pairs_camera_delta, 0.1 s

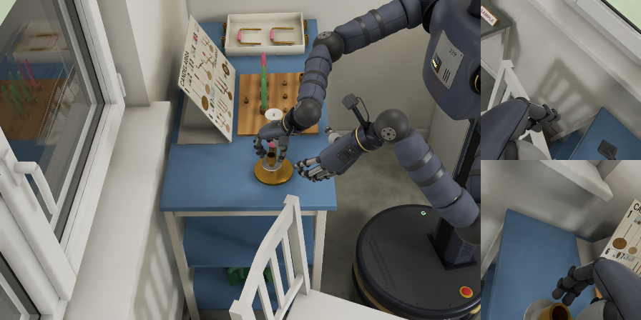R 90 -13 1605, 6 69 72, -86 -32 39, 40, tips 14 19 124, 24 74 125, 6 75 126, -10 40 60, -22 40 55. L 177 -27 1323, -36 -13 92, 61 -78 12, 96, tips 15 12 123, 21 -106 124, 4 -106 125, -13 -107 122, -28 -104 102. Base. Camera 1332, -6 -70 -72

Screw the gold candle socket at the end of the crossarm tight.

R: position x=+0 y=+0 z=+0 rotation rx=-0.6 ry=-6.9 rz=-7.1 grip=-4 thumb thumb_x=+0 thumb_y=+2 thumb_z=+0 index index_x=+0 index_y=-2 index_z=+0 middle middle_x=+0 middle_y=-2 middle_z=-1 ring ring_x=+0 ring_y=+0 ring_z=+2 little little_x=+1 little_y=-1 little_z=+4 | L: position x=+0 y=+0 z=+0 | base forward=+0 left=+0 turn_left=+0.0
